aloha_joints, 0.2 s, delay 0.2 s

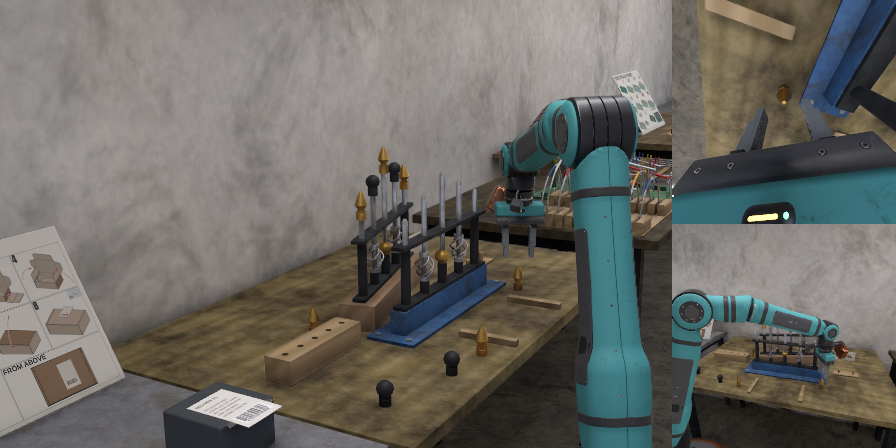R joints 45 12 97 0 71 5, 557 -500 854, 0 0 -100, 77 64 0, 48. Base. Camera -493 1232 1410, 67 -70 -23, -73 -68 -3
[0.789, 0.208, 1.687, -0.001, 1.244, 0.086, 0.44, 0.000, 0.000, 0.000]

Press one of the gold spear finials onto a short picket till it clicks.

[0.788, 0.214, 1.703, -0.001, 1.221, 0.086, 0.44, 0.000, 0.000, 0.000]
